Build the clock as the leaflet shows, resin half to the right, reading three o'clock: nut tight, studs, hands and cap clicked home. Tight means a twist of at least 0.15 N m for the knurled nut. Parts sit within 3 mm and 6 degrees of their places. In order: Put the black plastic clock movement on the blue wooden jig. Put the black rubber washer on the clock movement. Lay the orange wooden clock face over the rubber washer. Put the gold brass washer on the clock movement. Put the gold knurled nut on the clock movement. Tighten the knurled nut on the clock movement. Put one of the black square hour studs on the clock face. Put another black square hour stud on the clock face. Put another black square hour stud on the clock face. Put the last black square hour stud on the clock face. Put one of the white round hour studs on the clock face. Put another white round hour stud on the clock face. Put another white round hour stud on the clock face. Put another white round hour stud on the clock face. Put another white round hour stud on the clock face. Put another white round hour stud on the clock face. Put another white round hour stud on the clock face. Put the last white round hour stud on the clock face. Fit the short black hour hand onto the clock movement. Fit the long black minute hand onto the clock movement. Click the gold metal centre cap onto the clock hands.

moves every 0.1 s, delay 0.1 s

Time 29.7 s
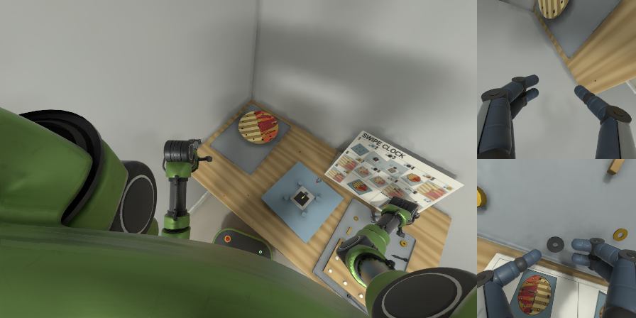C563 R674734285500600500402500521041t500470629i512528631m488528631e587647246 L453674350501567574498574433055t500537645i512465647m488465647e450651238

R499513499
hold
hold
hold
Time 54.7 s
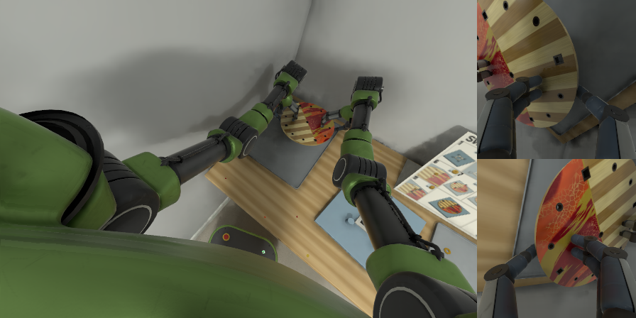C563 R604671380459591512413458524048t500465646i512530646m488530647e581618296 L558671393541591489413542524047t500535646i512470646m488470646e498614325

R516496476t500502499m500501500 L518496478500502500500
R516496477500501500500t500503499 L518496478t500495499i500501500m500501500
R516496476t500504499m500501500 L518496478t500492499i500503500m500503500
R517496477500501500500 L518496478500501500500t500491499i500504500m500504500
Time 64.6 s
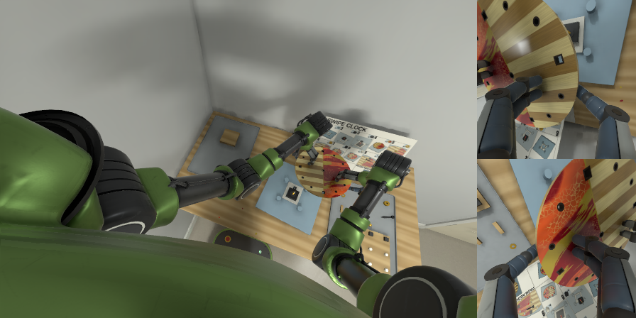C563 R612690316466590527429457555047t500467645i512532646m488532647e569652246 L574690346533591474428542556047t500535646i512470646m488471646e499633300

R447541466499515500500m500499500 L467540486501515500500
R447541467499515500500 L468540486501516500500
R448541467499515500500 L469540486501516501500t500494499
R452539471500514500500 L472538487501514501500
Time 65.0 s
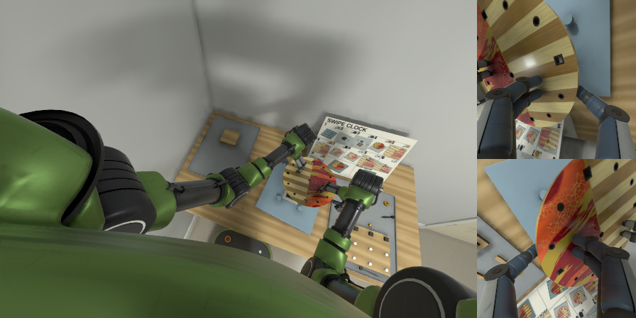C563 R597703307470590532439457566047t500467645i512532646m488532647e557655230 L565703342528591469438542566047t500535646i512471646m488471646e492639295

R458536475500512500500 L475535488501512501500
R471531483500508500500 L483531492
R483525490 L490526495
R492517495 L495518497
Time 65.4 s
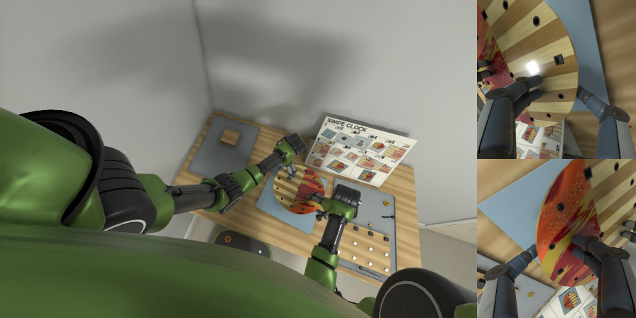C563 R586714300474590536448456573047t500467645i512532646m488532647e550655218 L558714339524591466446541573047t500535646i512470646m488471646e487643292

R496509498t500507500 Li500501500
hold
Rm500498499
Rt500506499
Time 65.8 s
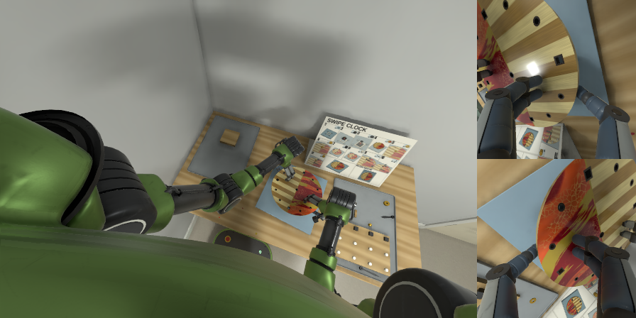C563 R585718299474590536448456573047t500468646i512532646m488532647e549654216 L557717339524591466447541574047t500535646i512471646m488471646e486643292

hold
L499499499
hold
Rt500505498
Rm500499500
hold
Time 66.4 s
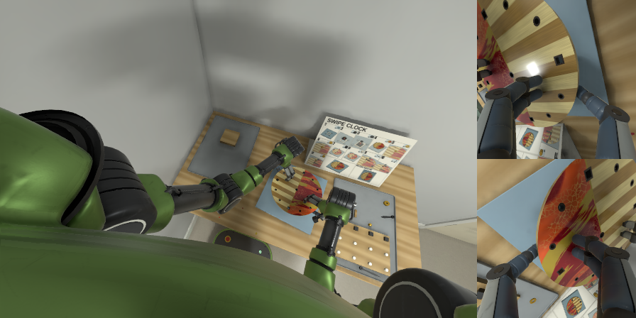C563 R585718299475590536448456573046t500468646i512532646m488531646e549654216 L557717339524591466447541574047t500535646i512471646m488471646e486643292

Rt500505499
R498499500i500500501 L499500499
R499504500499500499500t500504499m500499501 L499505499500500499500
R499509500499500498500 L499510499
R500513500i500499500 L499515499
R499515499 L500516499
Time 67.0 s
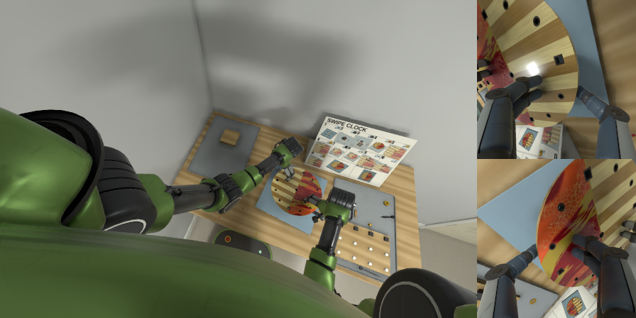C563 R585719299475590535448456573047t500467645i512532647m488531647e549654216 L557719339524591466447542574047t500535646i512471646m488471646e486643292

R499516499500500499500 L499516499501500500500
R499517499m500501500 L499516499
R499517500 L499516499
R499517500 L499516499
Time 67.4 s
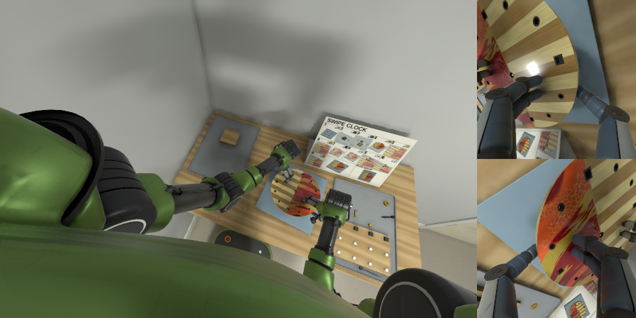C563 R585724299475590536448457573047t500467645i512532647m488531647e549654216 L557724339525591466447542574047t500535646i512470646m488471646e487643293

R499516500 L499516500
R499515499 L499515499
R499513500 L499513499
R499510499 L499511499
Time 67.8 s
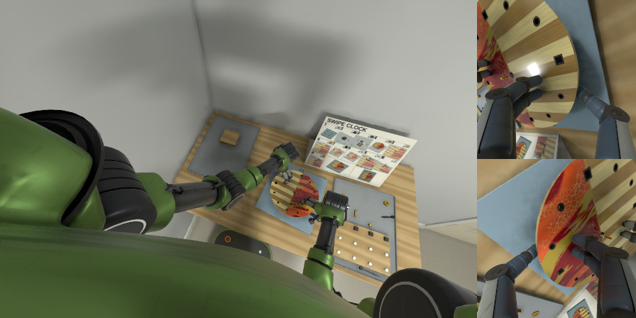C563 R585729299475590536448457573047t500467645i512532647m488531647e550654217 L557729339525591466447542574047t500535645i512471646m488471646e489641294

R499506500t500505500 Lt500495499m500500501
R499503500
hold
hold
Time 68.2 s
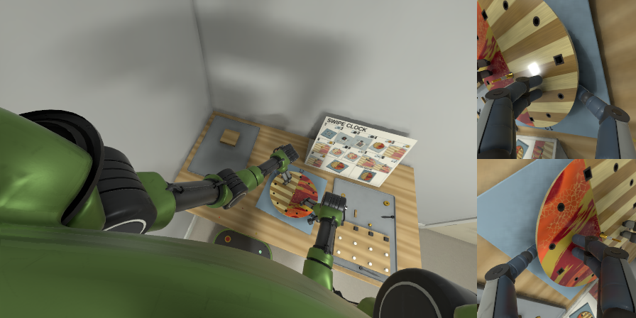C563 R585732299476590536448457573047t500467646i512532647m488531647e550655217 L557732339525591466447542574047t500535645i512471646m488471646e490641295

Li500499500
Rt500505499 Lt500496500m500499500
Rt500501499i500503500m500504500
Rt500500499i500504500m500505500 Lt500498500i500498500m500498500
Rt500499499i500505500 L499499499t500500499i500496500m500495500
Rt500499499i500503500 Lt500502499i500494500m500494500
Ri500501500m500501500 Lt500502500
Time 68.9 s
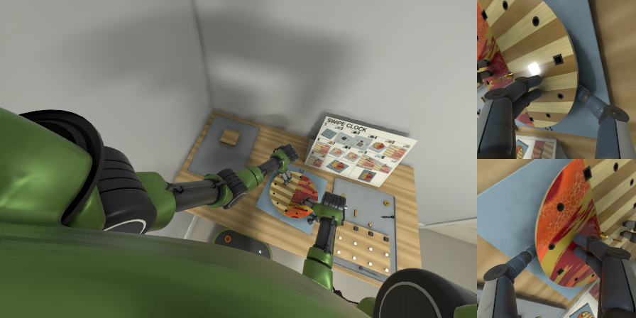C563 R585732299476590535447457573052t500466645i512535647m488535647e550655218 L557732339525591466447542574049t500535646i512469646m488469646e490641295

Rt500499500 Lt500502500
hold
R499499498 L498500500
R500499497t500499500 L497500502
R502499494 L496499505t500499500
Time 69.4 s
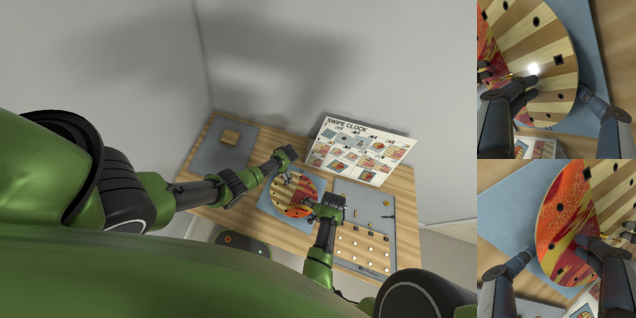C563 R585732299476590535447457573055t500464645i512536647m488536647e550655218 L557732339524591466447542574056t500538645i512464646m488465646e490641295

R504499492 L494499507
R505499490 L493498508
R505498490 L492497508
R504493492 L493493507
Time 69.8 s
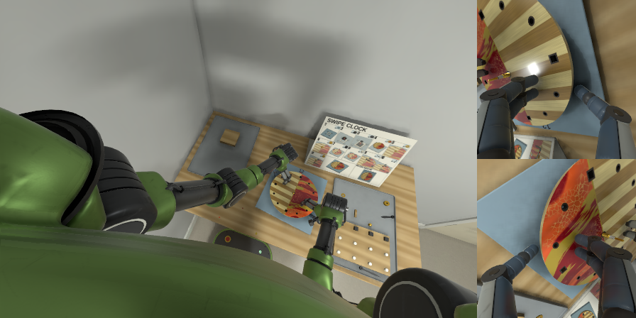C563 R586732297476590535447457574056t500463645i512536647m488536647e549654217 L556732341524591466447542574055t500537645i512464646m488465646e490640296

R503487494 L495487504
R502476496 L497476503
R501466497 L497466501
R500460498 L496457501
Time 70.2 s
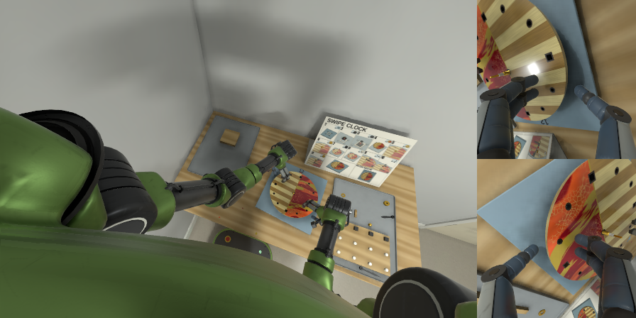C563 R588729295476590535447457574056t500463645i512536647m488536647e548654216 L555729343524591467447541574055t500537645i512464646m488465646e488641296

R499459499 L490455503501500501500
R499464499 L472462512504499503500
R499470500499500501500 L450473521507499506500
R499480500 L431484529509498508500
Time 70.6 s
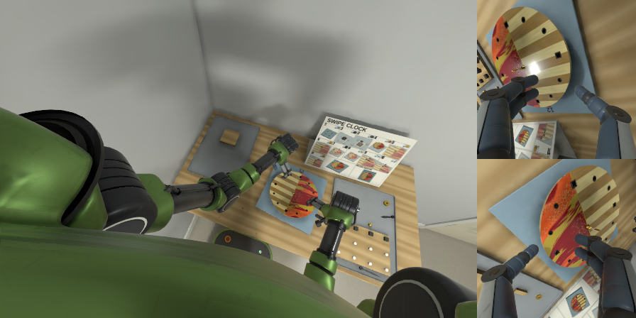C563 R588717295476590535447457574056t500463645i512536647m488536647e547654214 L552716344524592468447540575055t500537645i512464646m488465646e484644293

L421492533510498509500
L417496535511497509500
L419498534511497509500
R499499499 L428498530510498508500
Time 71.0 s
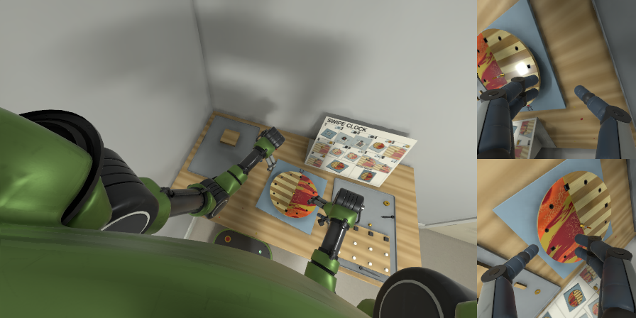C563 R588713295475591535448458574056t500463645i512536647m488536647e548654215 L531713354517596478442528577055t500537645i512464646m488465646e473649289

L440499525508498507500
L456499518506499505500
L470499512
L482500506503500502500
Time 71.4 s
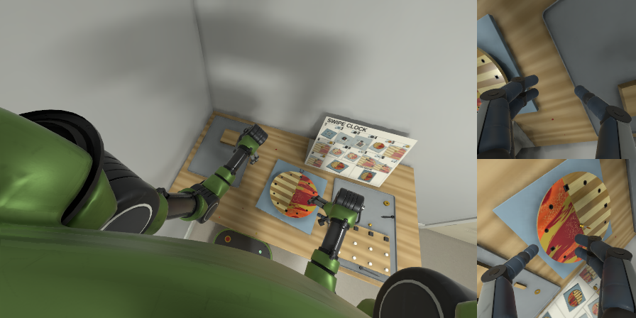C563 R588712295475591535448457574056t500463645i512536647m488536647e548654215 L511712363510599487439517577055t500537645i512464646m488465646e466651286

L491500503
hold
hold
hold
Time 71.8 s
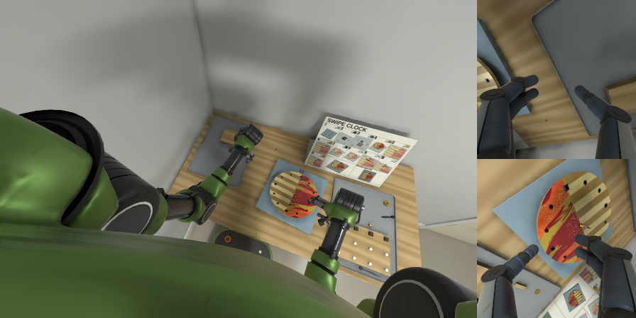C563 R588712295475591535448458574056t500463645i512536647m488536647e548654215 L506712365508599489439514578055t500537645i512464646m488465646e465652285

hold
hold
R500500500
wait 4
B500497500
B500492500
R500500499 B500485500
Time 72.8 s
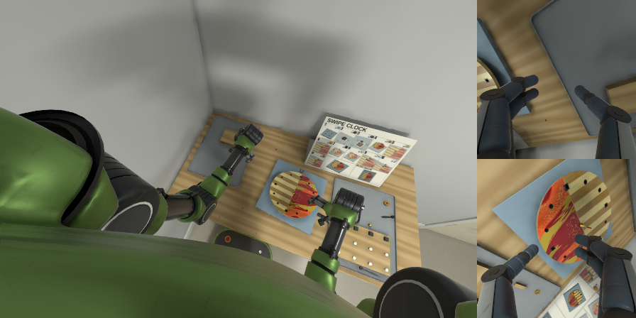C563 R588713295475591534448458574056t500463645i512536647m488536647e548654215 L506712365508599489439514578055t500537645i512464646m488465646e465652285

B500479500
B500473500
B501468500
B501462500
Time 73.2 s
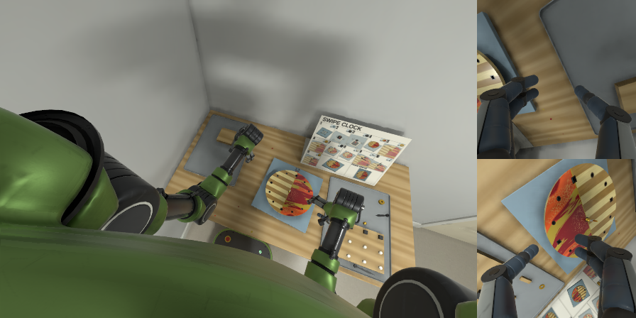C563 R589713295475591534448458574056t500463645i512536647m488536647e549654215 L507713365509599489439514578055t500537645i512464646m488465646e466652285

B500457500
B500452500
B500448500
B501444500
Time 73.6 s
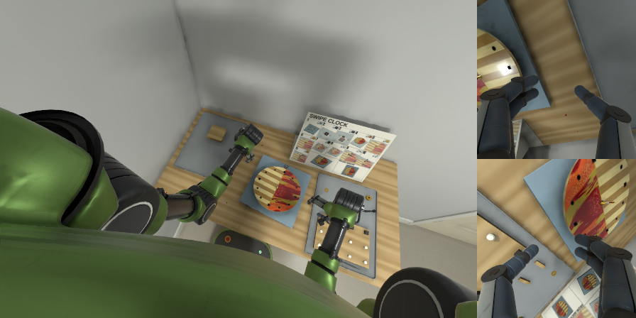C563 R589713295475591534448458574056t500463645i512536647m488536647e549654215 L507713365509599489439514578055t500537645i512464646m488465646e466652285

B501440500
B501437500
B500434500
B500432500
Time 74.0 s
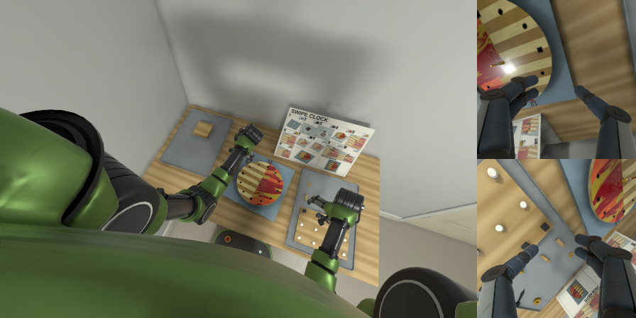C563 R589713295475591534448458574056t500463645i512536647m488536647e549654215 L507712365509599489439514578055t500537645i512464646m488465646e465652285

B500430500
B501429500
B501429500
B501429500
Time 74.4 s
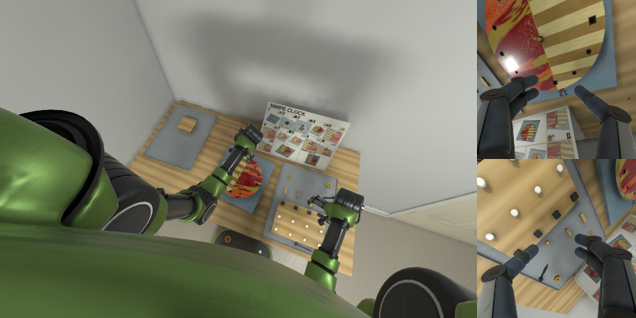C563 R588713295475591535448458574056t500463645i512536647m488536647e548654215 L506712365508599489439513578055t500537645i512464646m488465646e465652285

B500429500
B501429500
R499499499 B501431500
B501434500
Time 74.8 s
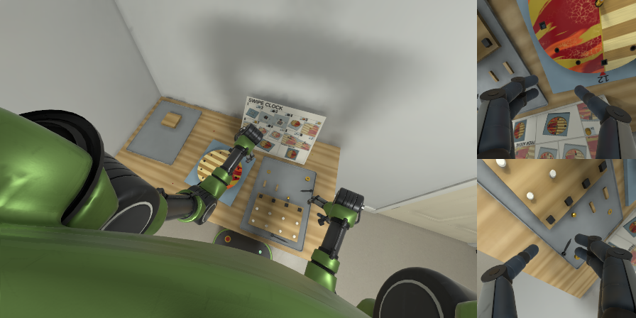C563 R588713295475591535448458574056t500463645i512536647m488536647e548654215 L506712365508599489438513578055t500537645i512464646m488465646e465652285

B500436500
B500439500
B500442501
B501447500
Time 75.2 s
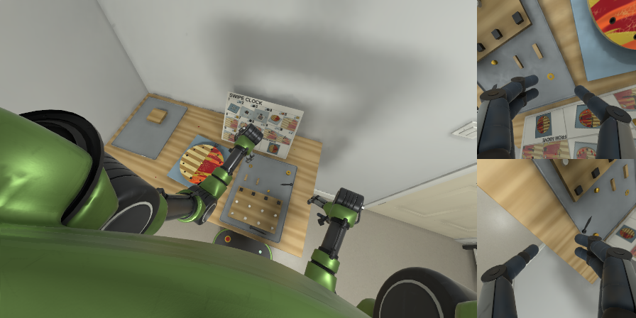C563 R588713295475590535448457574056t500463645i512536647m488536647e548654215 L506712365508599489438513578055t500537645i512464646m488465646e464652285

B501451500
B500456500
B500460500
B500466500
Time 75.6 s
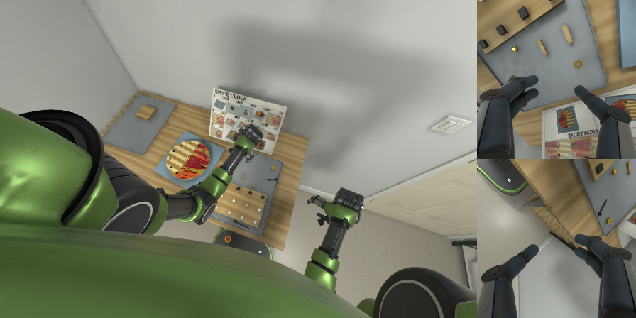C563 R588713296475590535448457574056t500463645i512536647m488536647e547654215 L506712365508599489438513578055t500537645i512464646m488465646e464652285

B501472500
B500478500
B500483500
B500489500
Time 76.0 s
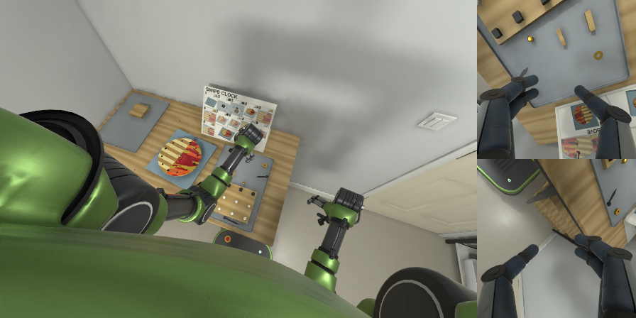C563 R588713296475590535448457574056t500463645i512536647m488536647e547654216 L506712365508599490438513578055t500537645i512464646m488465646e464652286

hold
hold
hold
hold
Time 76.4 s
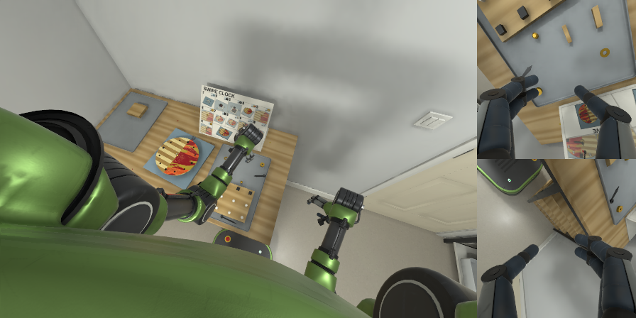C563 R588713296475590535448457574056t500463645i512536647m488536647e547654215 L506712365508599490438513578055t500537645i512464646m488465646e464652285

hold
hold
hold
Lt500502501i500498501m500497501
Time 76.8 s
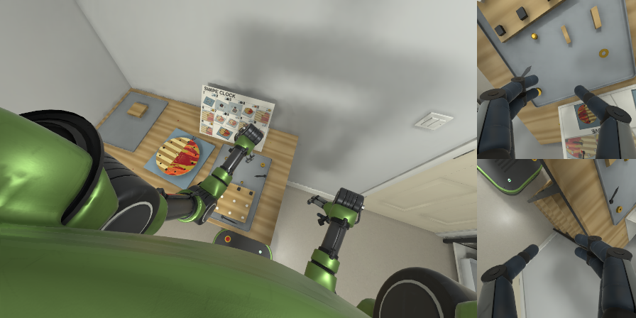C563 R588713295475591535448458574056t500463645i512536647m488536647e548654215 L506712365508599489439514578055t500537645i512464646m488465646e465652285

Lt500511503i500489503m500488503
Lt500523503i500478503m500477503
Lt500531500i500468500m500468500
Lt500528497m500476498
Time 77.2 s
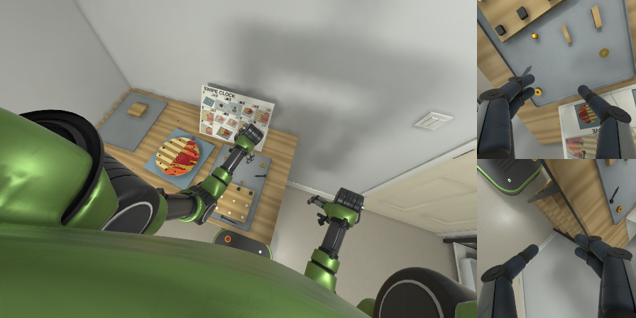C563 R588713295475591535448458574056t500463645i512536647m488536647e548654215 L506712365508599489439513578076t500547648i512454649m488454649e465652285

Lt500518497i500482497m500482497
hold
hold
hold
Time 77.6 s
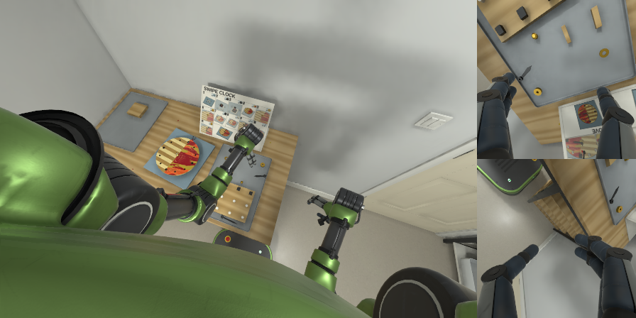C563 R588713295475591535448458574056t500463645i512536647m488536647e548654215 L506712365508599489439513578126t500575646i512428647m488427647e465652285

L486505506501500501500t500491500i500508500m500509500
L472511513503499502500t500488500i500512500m500512500
L453519522505498504500t500489500i500511500m500511500
L441526528507498505500t500490499i500510499m500510499
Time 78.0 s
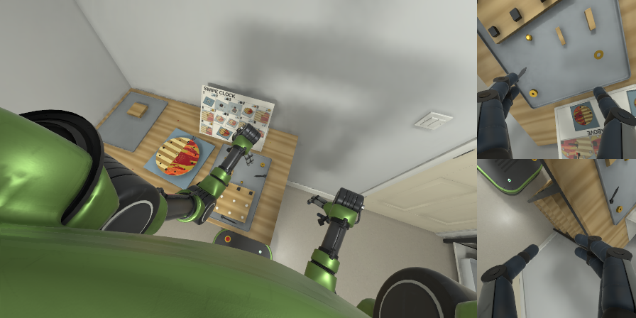C563 R588713295475591535448457574056t500463645i512536647m488536647e548654215 L502714368507599491438512578113t500566646i512436647m488436647e464652285

L439533528507498506500t500489500i500511500m500511500
L446537525507499506500t500489500i500511500m500511500
L461536517t500489500i500512500m500512500
L476531510504499503500t500489499i500511497m500511498
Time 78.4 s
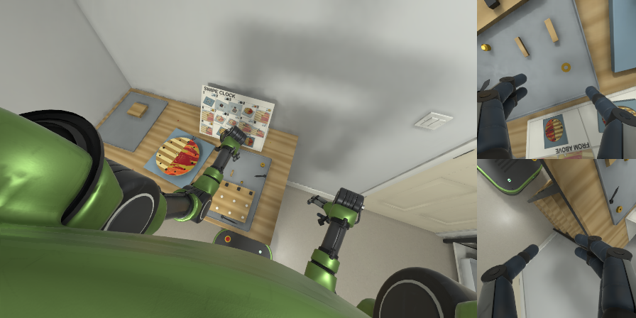C563 R588713295475591535448458574056t500463645i512536647m488536647e548654215 L485724376502600497436503577089t500554646i512448647m488448647e461652286

L488521504t500489495i500511493m500511494
Lt500488490i500512487m500512488
Lt500487485i500512487m500512486
Lt500489488i500511490m500511489
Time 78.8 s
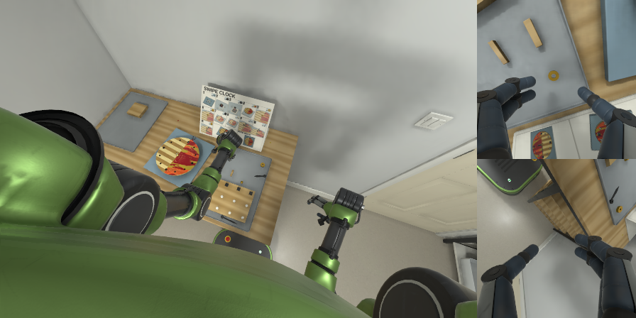C563 R588713295475591535448458574056t500463645i512536647m488536647e548654215 L480731378500600500435500576058t500539639i512464638m488463639e460652287

Lt500490492i500510495m500510494
Lt500501500i500499500m500499500
Lt500493497i500505498m500505498
Lt500498499i500501499m500501499
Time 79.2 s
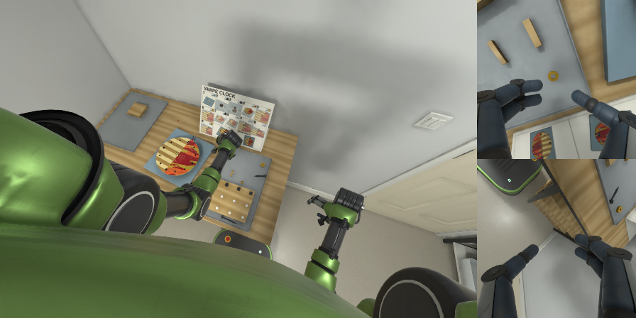C563 R588713295475591535448458574056t500463645i512536647m488536647e548654215 L480731378500600500435500576042t500531631i512472631m488471631e461652287

Lt500492496i500506498m500506498
L500499499t500497501i500502501m500503501
Lt500497499i500502500m500502500
Lt500492497i500506498m500506498
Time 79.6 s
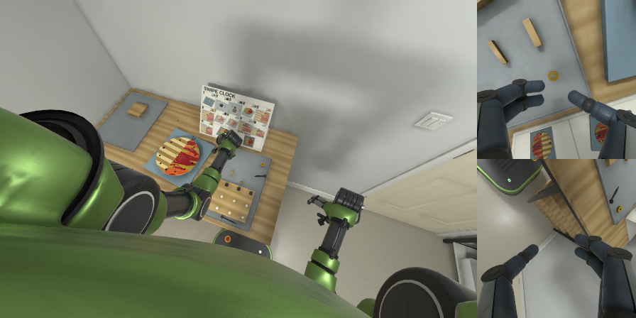C563 R588713295475591535448458574056t500463645i512536647m488536647e548654215 L480731378500600500435500576031t500524628i512476630m488476630e461652287

Lt500501501i500501500m500501500
Lt500502502i500499501m500500501
L500501499
L500510496500497500500
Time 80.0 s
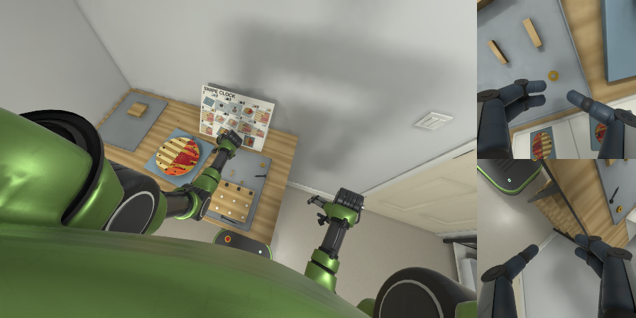C563 R588713295475591535448458574056t500463645i512536647m488536647e548654215 L480731378500600500435500576029t500524629i512477630m488478630e461652287

L500520494500494500500m500499500
L501528493500493500500
L501530494500494500500
L500526496
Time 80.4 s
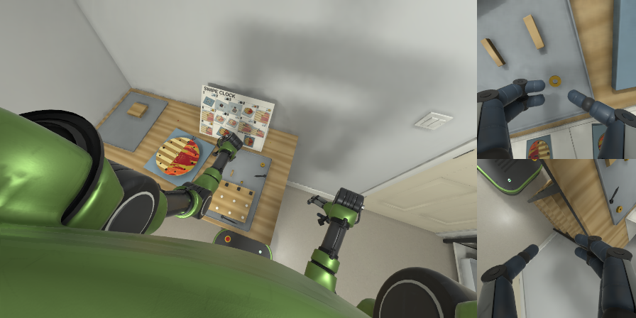C563 R588713295475591535448458574056t500463645i512536647m488536647e548654215 L481737377500600500432500573031t500524630i512476631m488477631e461651289

L500520497
L500512498
hold
hold
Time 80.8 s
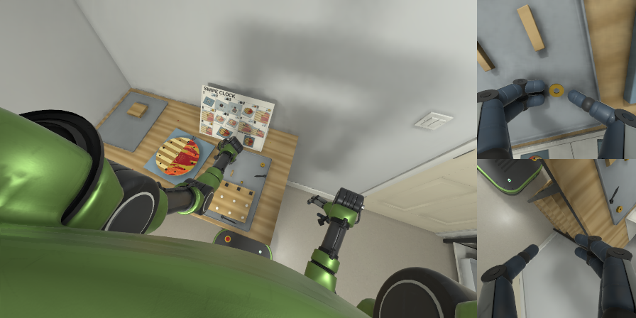C563 R588713295475591535448458574056t500463645i512536647m488536647e548654215 L481743376500600500430500571031t500524629i512476631m488477631e463650291

hold
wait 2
Lt500495500i500505500m500505500
L499501499
Li500505500m500505500
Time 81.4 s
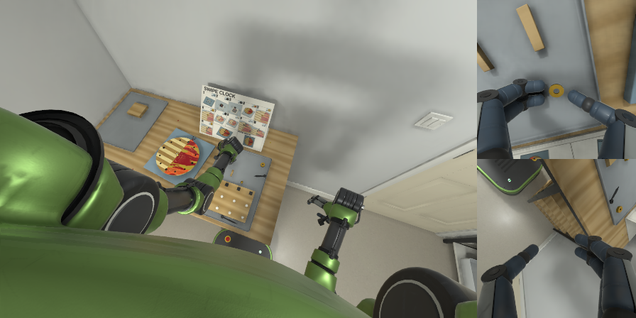C563 R588713296475591535448458574056t500463645i512536647m488536647e548654215 L481743376500600500430500571030t500524629i512477631m488477631e463650292

Lt500496501i500505500m500505500
Lt500496501i500505500m500505500
Lt500496501i500505500m500505500
Lt500496501i500505500m500505500
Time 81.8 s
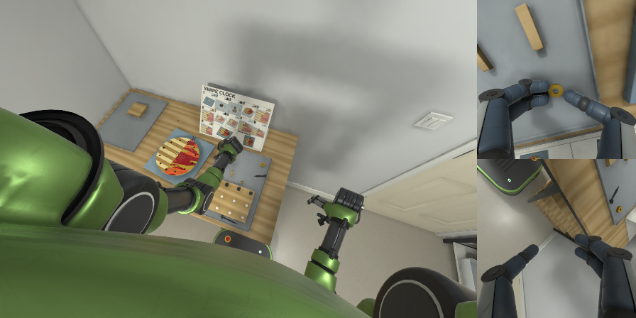C563 R588713296475591535448458574056t500463645i512536647m488536647e548654215 L480743377500600500430500571017t500518629i512483631m488483631e463650292

Lt500496500i500505500m500505500
Lt500495500i500505500m500505500
L500501498i500501500m500505500
Lt500501500m500506499
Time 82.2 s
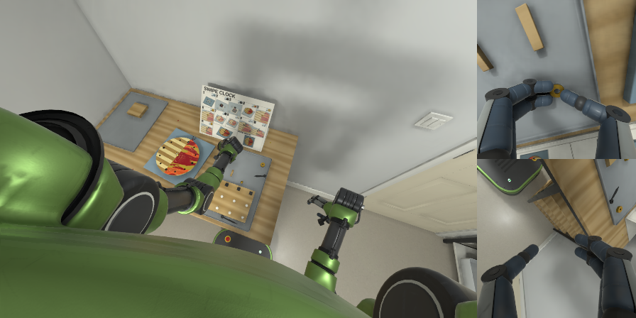C563 R588713296475591535448458574056t500463645i512536647m488536647e548654215 L481743377500600500430500571009t500514629i512487631m488488631e463650292

Lm500506499
Lt500501500m500507499
Lt500498500i500502499m500501499
Lt500495498i500504498m500501498
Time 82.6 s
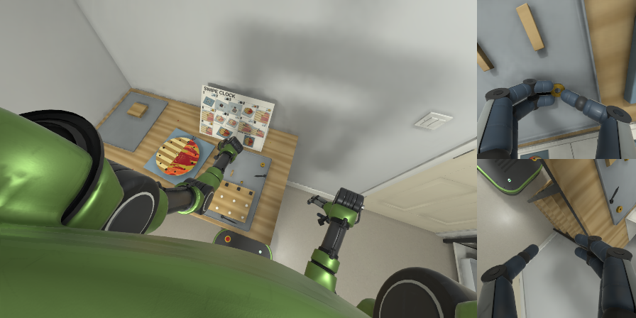C563 R588713296475591535448458574056t500463645i512536647m488536647e548654215 L481743377500600500430500571008t500515629i512487631m488491632e463650292

hold
hold
hold
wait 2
L499500498
